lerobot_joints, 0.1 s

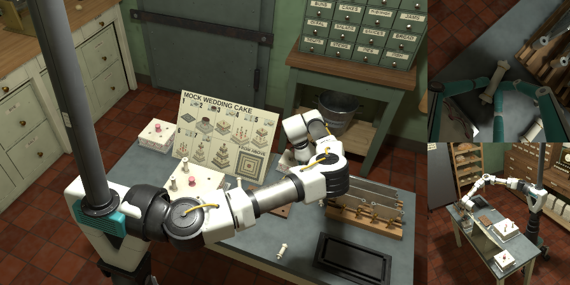R joints 107 55 -118 76 -105 76 14, 634 -496 17, 8 -42 -91, -98 -19 0, 11, tips 0 -24 200, 5 3 200, -5 2 201. Torso joints 261. Base. Camera -327 -438 1098, 66 26 -70, 35 -94 -3
{"j1.pos": 106.7, "j2.pos": 54.5, "j3.pos": -118.5, "j4.pos": 75.6, "j5.pos": -105.0, "j6.pos": 76.5, "j7.pos": 13.9, "grip.pos": 6, "thumb_x.pos": 0.0, "thumb_y.pos": -24.3, "thumb_z.pos": 199.5, "index_x.pos": 5.3, "index_y.pos": 2.6, "index_z.pos": 200.2, "middle_x.pos": -5.0, "middle_y.pos": 2.3, "middle_z.pos": 200.6, "t1.pos": 261.4, "forward.pos": 0.0, "left.pos": 0.0, "turn_left.pos": 0.0}

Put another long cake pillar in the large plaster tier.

{"j1.pos": 106.7, "j2.pos": 54.5, "j3.pos": -118.5, "j4.pos": 75.6, "j5.pos": -105.0, "j6.pos": 76.5, "j7.pos": 13.9, "grip.pos": 0, "thumb_x.pos": 0.0, "thumb_y.pos": -18.3, "thumb_z.pos": 197.5, "index_x.pos": -5.7, "index_y.pos": -3.4, "index_z.pos": 195.2, "middle_x.pos": 7.0, "middle_y.pos": -3.7, "middle_z.pos": 195.6, "t1.pos": 261.4, "forward.pos": 0.0, "left.pos": 0.0, "turn_left.pos": 0.0}
